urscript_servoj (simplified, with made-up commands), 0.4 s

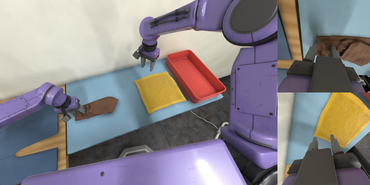R joints 137 4 21 84 -2 -67 85, 559 -140 923, 0 0 -100, -67 -74 0, 44. L joints 98 75 65 124 60 84 -147, 405 279 794, 1 -7 -100, 15 -99 7, 47. Torso joints 678. Base. Head -10 58. Camera 117 -12 1380, 52 -9 -85, -17 -99 0
right: servoj([2.3968, 0.0648, 0.3703, 1.4735, -0.0336, -1.1748, 1.4903])
right: rq_move(135)
left: servoj([1.7133, 1.3055, 1.1299, 2.1588, 1.0450, 1.4672, -2.5586])
left: rq_move(127)
set_torso([0.678])
set_base([0.000, 0.000, 0.0000])
set_head([-0.1730, 1.0140])

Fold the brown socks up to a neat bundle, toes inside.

right: servoj([2.3938, 0.0632, 0.3708, 1.4686, -0.0320, -1.1784, 1.4912])
left: servoj([1.7040, 1.2768, 1.1309, 2.1555, 1.0461, 1.4526, -2.5279])
left: rq_move(188)
set_base([0.000, 0.000, -0.0003])
